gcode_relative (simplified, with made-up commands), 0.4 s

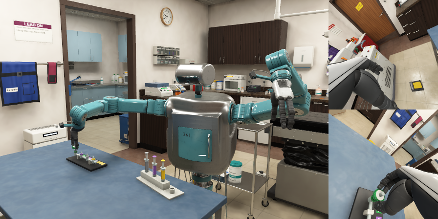R 469 -572 81, 0 0 -100, -62 -79 0, 26, tips 11 25 124, 25 67 125, 6 66 125. L 547 429 336, 0 0 -100, -94 -35 0, 96, tips 15 12 123, 21 -106 124, 4 -106 125. Base. Camera 1430 448 508, -88 -44 -17, -45 90 0

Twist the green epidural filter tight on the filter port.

T1 G91 G1 X0.3 Y0.3 Z16.9 A0.0 B0.0 C0.7 S36.6
T1 M100 (thumb) 0.8 -6.2 0.1
T1 M100 (index) 0.0 6.2 0.0
T1 M100 (middle) -0.3 7.2 0.1
